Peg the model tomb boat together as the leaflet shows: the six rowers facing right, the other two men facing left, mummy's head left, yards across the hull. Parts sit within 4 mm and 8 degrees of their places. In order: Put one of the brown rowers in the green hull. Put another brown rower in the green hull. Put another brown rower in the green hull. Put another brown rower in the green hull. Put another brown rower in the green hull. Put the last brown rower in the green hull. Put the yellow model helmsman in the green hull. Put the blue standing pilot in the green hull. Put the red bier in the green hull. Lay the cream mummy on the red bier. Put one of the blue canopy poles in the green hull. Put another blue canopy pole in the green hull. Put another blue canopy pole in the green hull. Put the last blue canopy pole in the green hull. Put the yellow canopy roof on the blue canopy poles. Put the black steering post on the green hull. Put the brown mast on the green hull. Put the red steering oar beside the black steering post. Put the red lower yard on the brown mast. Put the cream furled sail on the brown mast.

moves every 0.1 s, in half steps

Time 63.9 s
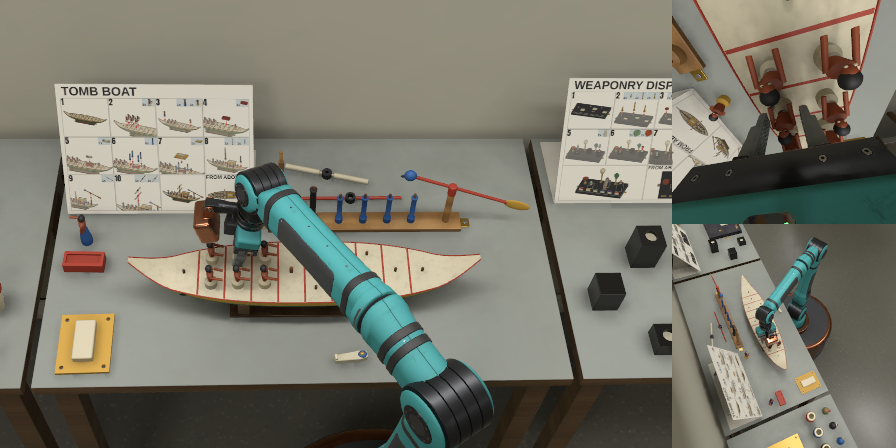C554 R462896523476597502503502400042

R500484498
R502468498
R502448498
R502432498
R500434498
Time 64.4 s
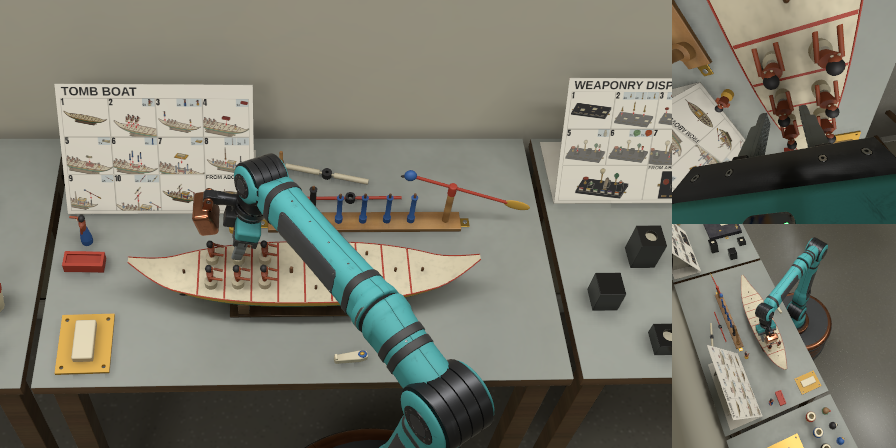C554 R462888523476597502503502400042

R500446500500502500500
R502452504500512498500
R500454512500522496510
R498464530498532492500
R495478546498536492500
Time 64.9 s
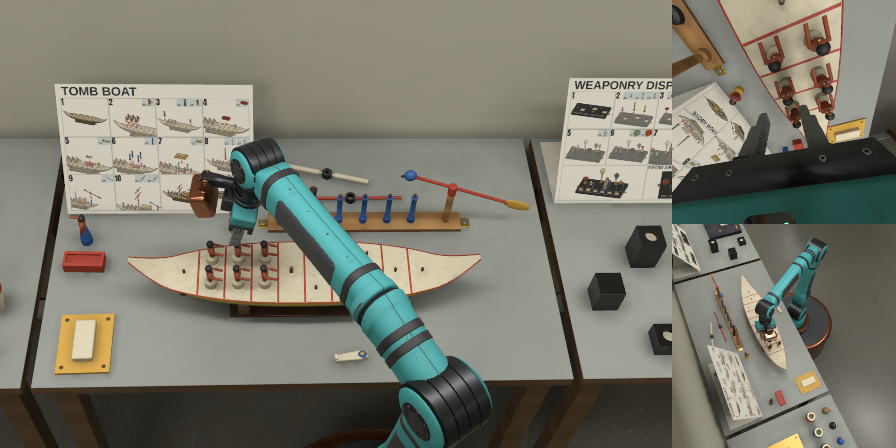C554 R462879526479598504491502400042

R495496548497534492500
R497504541499528494500
R497514539499528492500
R496522548498532492500
R494534567496544491500
